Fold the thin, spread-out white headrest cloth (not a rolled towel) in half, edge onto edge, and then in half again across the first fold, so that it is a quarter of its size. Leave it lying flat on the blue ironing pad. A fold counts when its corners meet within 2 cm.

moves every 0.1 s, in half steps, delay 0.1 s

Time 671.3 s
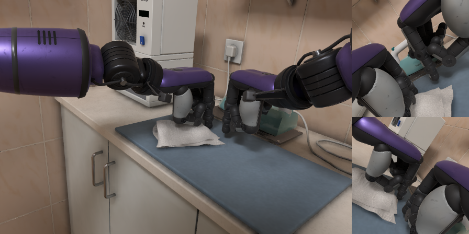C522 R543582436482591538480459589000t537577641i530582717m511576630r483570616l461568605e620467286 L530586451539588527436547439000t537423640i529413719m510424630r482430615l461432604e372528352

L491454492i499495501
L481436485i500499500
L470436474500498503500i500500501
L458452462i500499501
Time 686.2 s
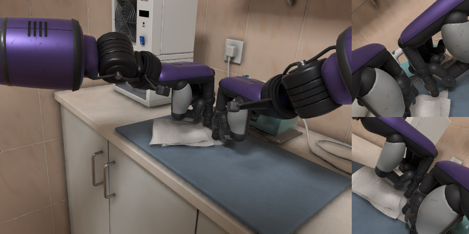C522 R536586433481591538481459589000t537576641i531581717m511576630r483570616l461568605e620471289 L529582446539588527436547439000t537423640i530416718m510424630r482430615l461432604e367524353

Ri499503500 L501514490
L501510493
Ri499504501 L500506494
hold
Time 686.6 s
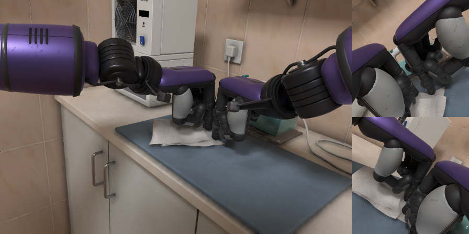C522 R536586433481591538481459589000t537576641i531581717m511576630r483570616l461568605e620471289 L529584445539588527436547439000t537423640i530416718m510424630r482430615l461432604e368526353

Ri499505501
Ri499505501
Ri499506502
hold
Ri499506502
hold
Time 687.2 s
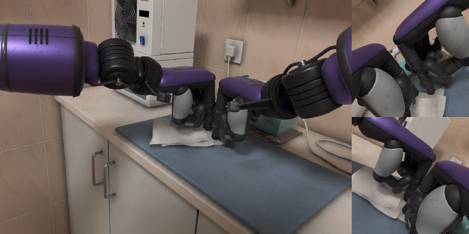C522 R536586433481591538481459589000t537577641i530583718m511576630r483570616l461568605e620470289 L529584445539588527436547439000t537423640i530416718m510424630r482430615l461432604e368526353

L499502496
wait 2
Ri499503501 L500502494
hold
Ri499502500
hold
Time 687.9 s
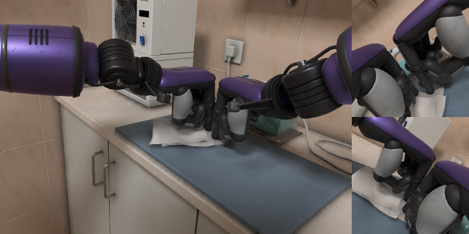C522 R536586433481591538481459589000t537577641i530585718m511576630r483570616l461568605e620470289 L529585445539588527436547439000t537423640i530416718m510424630r482430615l461432604e368527353

hold
Ri500501500
Ri499500500
Ri500499500 L499502496
hold
Ri500497499
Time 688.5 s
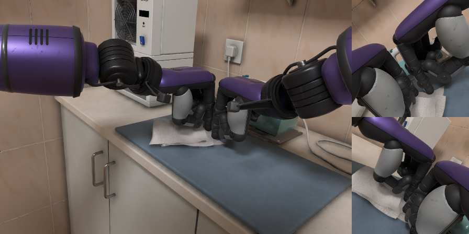C522 R536586433481591538481459589000t537577641i530585718m511576630r483570616l461568605e620471289 L529585445539588527436547439000t537423640i530416718m510424630r482430615l461432604e368527353

Ri501494498 L500502494
Ri501493497
Ri501492497
Ri501491497
Ri501492497
Ri501491496
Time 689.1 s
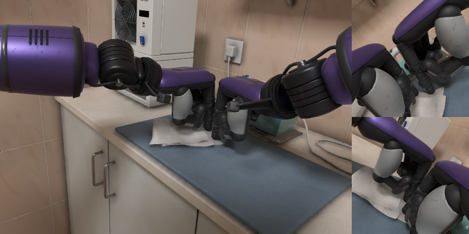C522 R536586433481591538481459589000t537577641i531581717m511576630r483570616l461568605e620471289 L529585445539588527436547439000t537423640i530416718m510424630r482430615l461432604e368527353

hold
Ri501492497
L497502497
Ri501492497 L496502501
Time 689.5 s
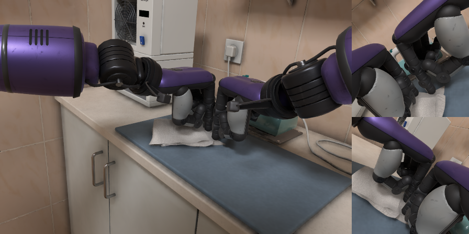C522 R536586433481591538481459589000t537577641i531578716m511576630r483570616l461568605e620471289 L529585445539588527436547439000t537423640i530416718m510424630r482430615l461432604e368527353

L494502506
L494502509
Ri501494497 L494502509
L494502509
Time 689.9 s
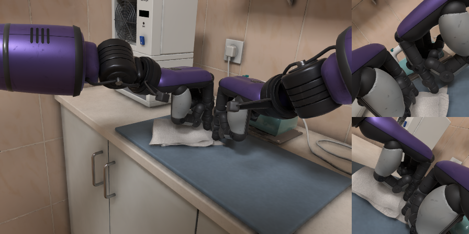C522 R536586433481591538481459589000t537577641i531577716m511576630r483570616l461568605e620471289 L528585447539588527436547439000t537423640i530416718m510424630r482430615l461432604e368526353

Ri501494497 L493502507
L493502507
Ri501496498 L494502509
Ri501496498 L496502507
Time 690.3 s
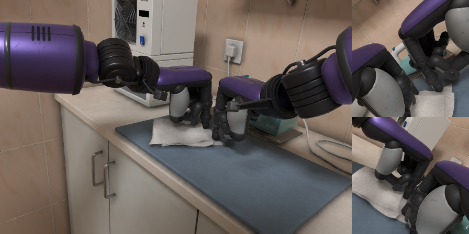C522 R536586433481591538481459589000t537577641i531577715m511576630r483570616l461568605e620471289 L527585450539588527436547439000t537423640i530416718m510424630r482430615l461432604e369525353

Ri501495498 L496500504
Ri501494497 L494500503
Ri501493497 L496500501500500500500
Ri501493497
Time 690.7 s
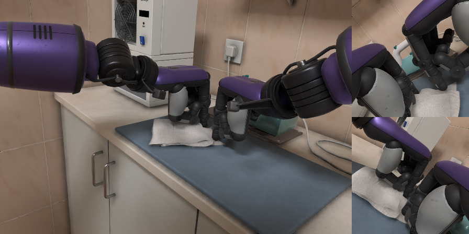C522 R536586433481591538481459589000t537577641i532576715m511576630r483570616l461568605e620471289 L526586453539588527436546439000t537423640i530416718m510424630r482430615l461432604e369524353

Ri501493497
Ri501493497
Ri501493497
hold
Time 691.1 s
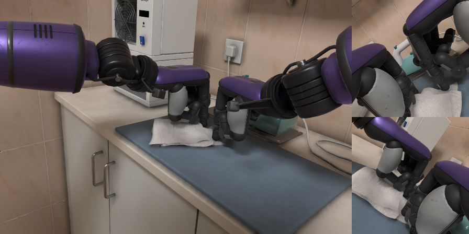C522 R536586433481591538481459589000t537577641i532574714m511576630r483570616l461568605e620471289 L526585453539588527436546439000t537423640i530416718m510424630r482430615l461432604e370524353

hold
R500498497 L498492493
R501490499 L498484493
R506482500 L500476497
R510476504i499502501 L501474499
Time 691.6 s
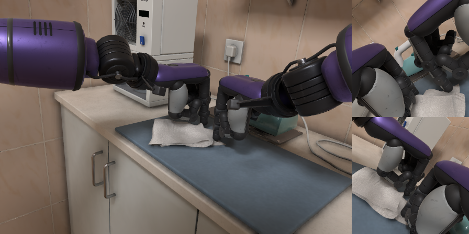C522 R537585433481591538481459589000t537577641i533570712m511576630r483570616l461568605e619470289 L526583453539588527436547439000t537423640i530416718m510424630r482430615l461432604e369523353

R518478507i498511505 L506476500
R524486507i498513505 L508480497
R524492504 L508490497
R520494503i499503501 L504496496
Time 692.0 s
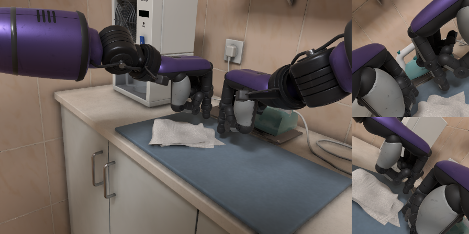C522 R541582435481591537480459589000t537576641i531580717m511576630r483570616l461568605e619467287 L528579454539588526435546439000t537423640i530416718m510424630r482430615l461432604e372519353

R508496500i499503501
L497498494
Ri500502501
hold
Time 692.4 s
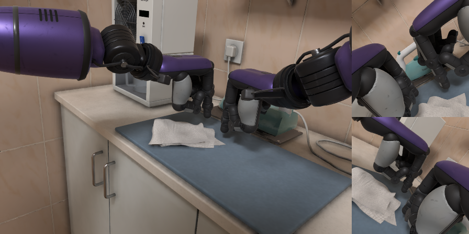C522 R542581435481591537481459589000t537576641i531581717m511576630r483570616l461568605e620468286 L529578455539588526436546439000t537423640i530416718m510424630r482430615l461432604e373518353

hold
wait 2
L498498493
hold
hold
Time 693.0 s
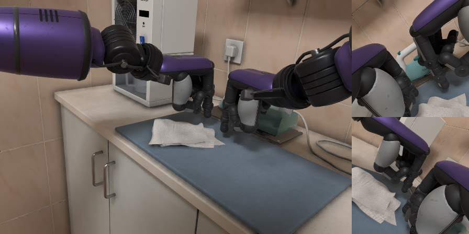C522 R542581435481591538481459589000t537577641i530584718m511576630r483570616l461568605e620467286 L529578455539588527436546439000t537423640i530416718m510424630r482430615l461432604e373518353

L497500492
hold
R499498496 L500500489
R496498490 L501500482
R493498485 L502504475
R491500480 L505506469
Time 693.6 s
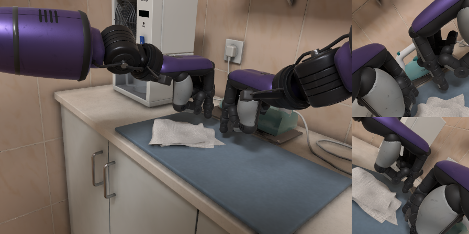C522 R542581434481591537481459589000t537577641i530584718m511576630r483570616l461568605e620467286 L529578454539588527436546439000t537423640i530416718m510424630r482430615l461432604e373518353

R487502482 L507510467
R483506480 L505516469
R481506485 L502516475
R484506490 L501514479
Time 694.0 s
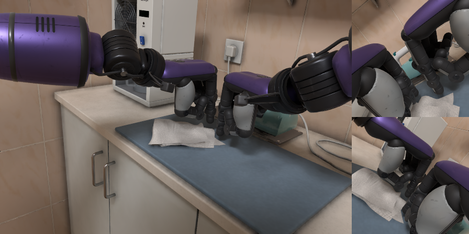C522 R538582431481591538481459589000t537577641i530584718m511576630r483570616l461568605e621468285 L530581449539588527436547439000t537423640i530416718m510424630r482430615l461432604e371521353

R491504494 L501510484
hold
R500498497
hold
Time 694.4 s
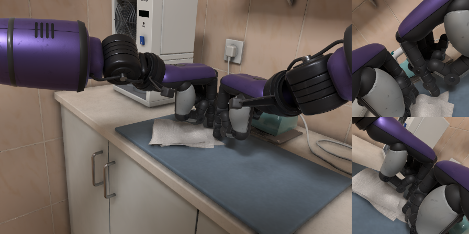C522 R537584430481591538481459589000t537577641i530584718m511576630r483570616l461568605e621468286 L531582447539588527436547439000t537423640i530416718m510424630r482430615l461432604e370523353

hold
L498500493
hold
L497500492
hold
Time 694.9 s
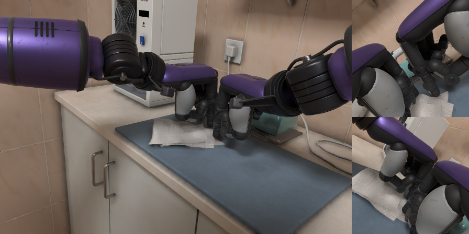C522 R537584430481591538481459589000t537577641i530584718m511576630r483570616l461568605e621468286 L531582447539588527436547439000t537423640i530416718m510424630r482430615l461432604e370523353

L500502492
hold
hold
hold
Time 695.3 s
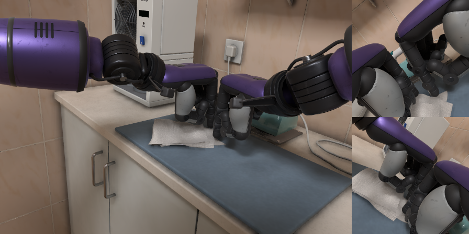C522 R537583430481591538481459589000t537577641i530584718m511576630r483570616l461568605e621468286 L531582446539588527436547439000t537423640i530416718m510424630r482430615l461432604e370523353

L497500494
hold
L498502493
hold
L500502494
hold
L498502493
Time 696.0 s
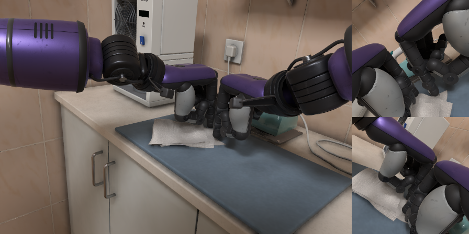C522 R537583430481591538481459589000t537577641i530584718m511576630r483570616l461568605e621468286 L531583447539588527436547439000t537423640i530416718m510424630r482430615l461432604e370523353

hold
hold
hold
L500502494
hold
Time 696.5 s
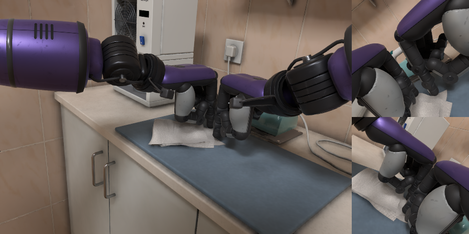C522 R537583430481591538481459589000t537577641i530584718m511576630r483570616l461568605e621468286 L531583446539588527436547439000t537423640i530416718m510424630r482430615l461432604e370524353

L498502493
hold
hold
L500502494
hold
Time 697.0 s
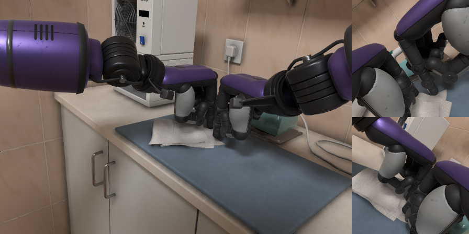C522 R537583430481591538481459589000t537577641i530584718m511576630r483570616l461568605e621468286 L531583446539588527436547439000t537423640i530416718m510424630r482430615l461432604e370524353

hold
hold
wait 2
L497502494
hold
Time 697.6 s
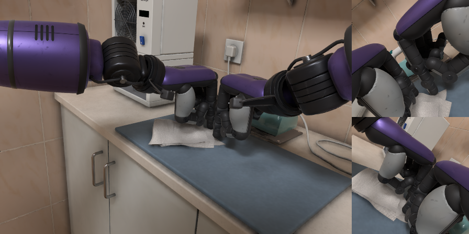C522 R537584430481591538481459589000t537577641i530584718m511576630r483570616l461568605e621468286 L531584446539588527436546439000t537423640i530416718m510424630r482430615l461432604e370524353

hold
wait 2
L500502494
hold
hold
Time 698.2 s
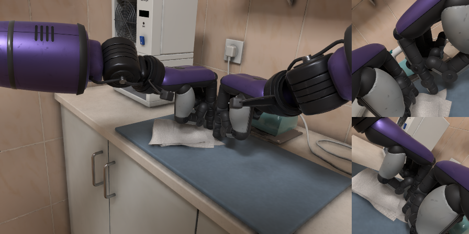C522 R537583430481591538481459589000t537577641i530584718m511576630r483570616l461568605e621468286 L531584447539588527436546439000t537423640i530416718m510424630r482430615l461432604e370524353

L498498493
hold
R500500497
R501502499
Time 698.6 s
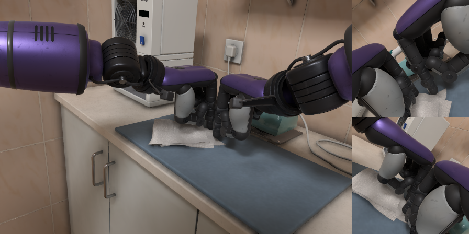C522 R537583430481591538481459589000t537577641i530584718m511576630r483570616l461568605e621468286 L531584447539588527436547439000t537423640i530416718m510424630r482430615l461432604e370524353

R501504499
R500502497
R499502496
R500500497
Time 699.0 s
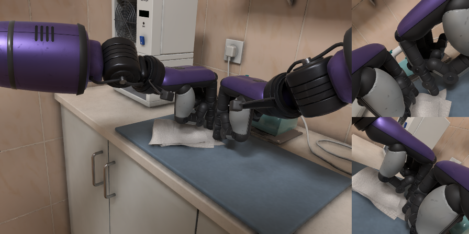C522 R537585430481591537481459589000t537577641i530584718m511576630r483570616l461568605e621469286 L531584447539588527436546439000t537423640i530416718m510424630r482430615l461432604e370524353

hold
R501498499
R500498497
hold
hold
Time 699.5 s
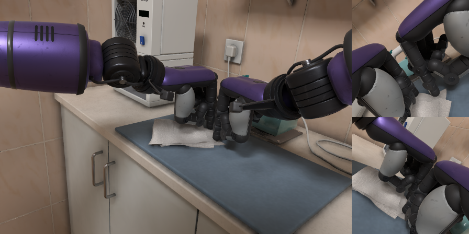C522 R537585430481591538481459589000t537577641i530584718m511576630r483570616l461568605e621470286 L531584447539588527436546439000t537423640i530416718m510424630r482430615l461432604e370524353

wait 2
R500500497
R499502499
R499502499
R500502497
hold
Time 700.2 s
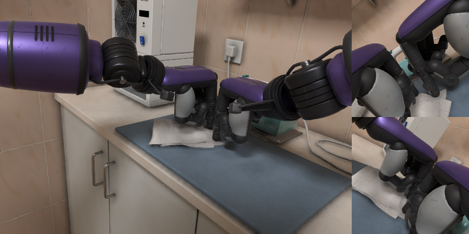C522 R537586430481591538481459589000t537577641i530583718m511576630r483570616l461568605e621470287 L531584447539588527436546439000t537423640i530416718m510424630r482430615l461432604e370524353

Ri499500500
hold
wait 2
Ri500501500
hold
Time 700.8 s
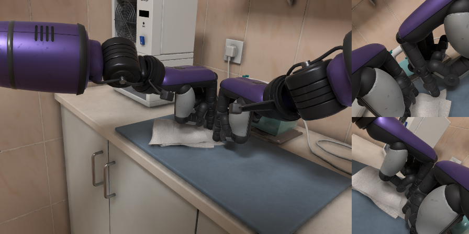C522 R537586430481591538481459589000t537577641i530583718m511576630r483570616l461568605e622471286 L531584446539588527436546439000t537423640i530416718m510424630r482430615l461432604e370524353

R501502499
Ri499503501
Ri499504501
R501504496
Ri499504501
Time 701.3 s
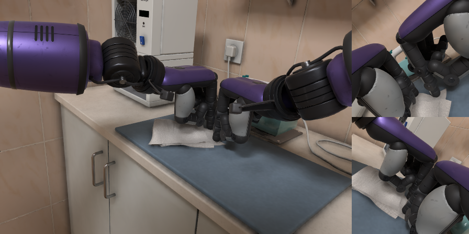C522 R537586430481591538481459589000t537577641i530582717m511576630r483570616l461568605e622471286 L531584446539588527436547439000t537423640i530416718m510424630r482430615l461432604e370524353

Ri499505502
hold
hold
L500502494
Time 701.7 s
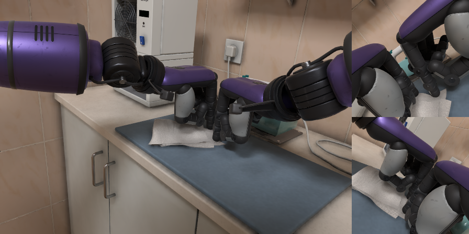C522 R537586430481591538481459589000t537577641i530584718m511576630r483570616l461568605e622471286 L531584446539588527436547439000t537423640i530416718m510424630r482430615l461432604e370524353

Ri499503501
L498504493
hold
Ri499501500
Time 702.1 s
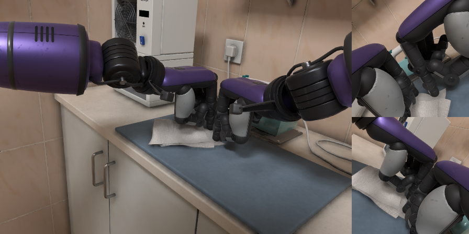C522 R537586430481591538481459589000t537577641i530585718m511576630r483570616l461568605e622471286 L531585446539588527436546439000t537423640i530416718m510424630r482430615l461432604e370524353

L500502494
hold
L500504494
Ri499500500
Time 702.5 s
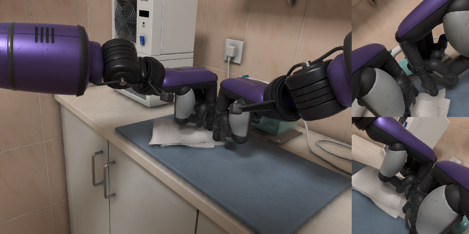C522 R537586430481591538481459589000t537577641i530585718m511576630r483570616l461568605e622471286 L531585446539588527436547439000t537423640i530416718m510424630r482430615l461432604e370525353

hold
hold
Ri500500499
Ri500499499
Ri500498499
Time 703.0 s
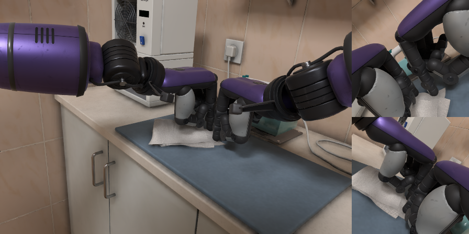C522 R537586430481591538481459589000t537577641i530586718m511576630r483570616l461568605e622471286 L531585446539588527436547439000t537423640i530416718m510424630r482430615l461432604e370525353

Ri499504501
Ri501495498
Ri501493498 L499504496
Ri501490497
Ri502490497 L498502493i500499500
Ri502489496
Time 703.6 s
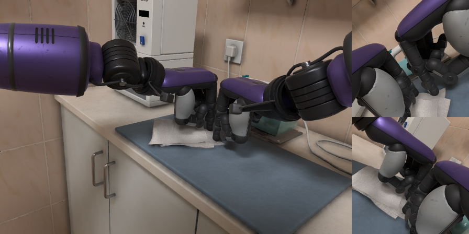C522 R537586430481591538481459589000t537577641i530582717m511576630r483570616l461568605e622471286 L531585446539588527436547439000t537423640i530417718m510424630r482430615l461432604e370525353

hold
hold
Ri501494497 Li499496501
R501504493i501492496
R504504490i501496498 Li499495502
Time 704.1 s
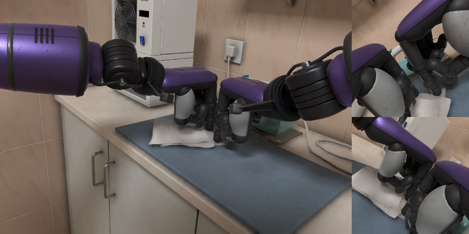C522 R537586430481591538481459589000t537577641i532576715m511576630r483570616l461568605e622471286 L531585446539588527436547439000t537423640i530418717m510424630r482430615l461432604e370525353

R508504489i500498499
R511502489
R514502488
R514502488
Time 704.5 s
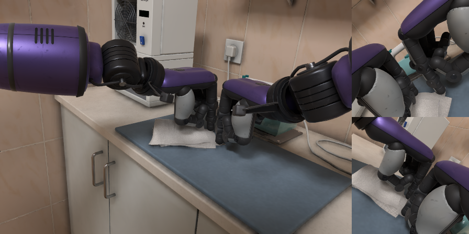C522 R538586428481591538481459589000t537577641i532575714m511576630r483570616l461568605e623471285 L531585446539588527436546439000t537423640i530414719m510424630r482430615l461432604e370525353

R511502491i500497499 Li500501500
R506502494
Ri501496498 Li500502499
Ri501495498 Li500502499
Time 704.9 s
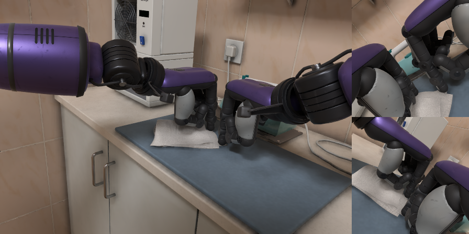C522 R540586427481591538481459589000t537577641i532575714m511576630r483570616l461568605e624472283 L531585446539588527436547439000t537423640i530415718m510424630r482430615l461432604e370525353

hold
Ri500497499 Li500498501
R500498497500500500500i500498499
R500492497i500499499
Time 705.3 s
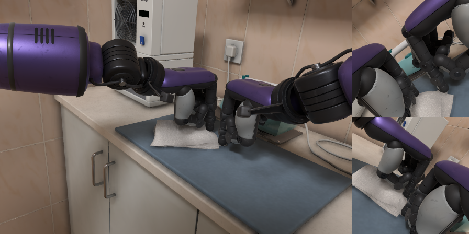C522 R540586427481591538481459589000t537577641i532574714m511576630r483570616l461568605e624472283 L531585446539588527436547439000t537423640i530417718m510424630r482430615l461432604e370525353

R503488497i500500499 Li499498501
R510484501
R518482504
R520486505i499505503
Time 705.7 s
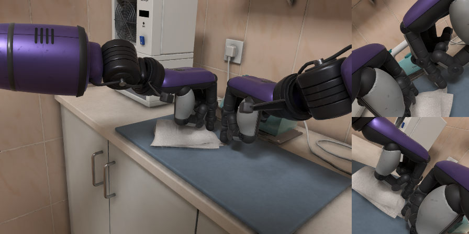C522 R541584428481591538481459589000t537577641i532574713m511576630r483570616l461568605e624471282 L531585446539588527436546439000t537423640i530415718m510424630r482430615l461432604e370525353

R514490505i498509504
R507496501i499508503 Li499497501
hold
Ri500500501 Li499498501
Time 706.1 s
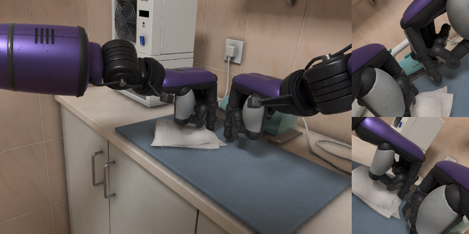C522 R544582429481591537481459589000t537577641i530583717m511576630r483570616l461568605e625469281 L531585446539588527436546439000t537423640i530414719m510424630r482430615l461432604e370525353

Ri500501501 Li500502499
Li501504499
hold
hold
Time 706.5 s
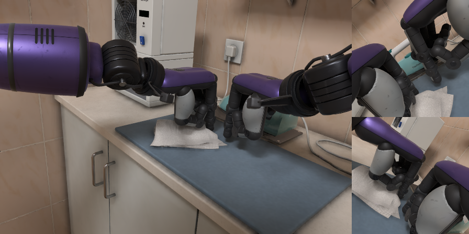C522 R544582429481591538481459589000t537577641i531584718m511576630r483570616l461568605e625469281 L531585446539588527436547439000t537423640i530417718m510424630r482430615l461432604e370525353

hold
hold
Le521478498
Li499498500e525456500
R501496499 L498500493e528450500
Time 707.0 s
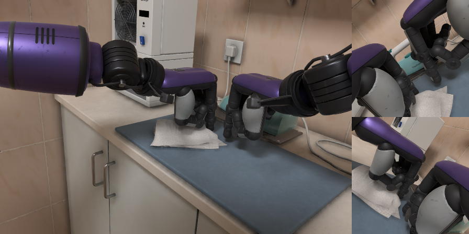C522 R544582429481591538481459589000t537577641i531584718m511576630r483570616l461568605e625469281 L531585447539588527436547439000t537423640i531417718m510424630r482430615l461432604e370523353

Li499498501e528452497
L496504493e534454497
Le537450494
Le538452492
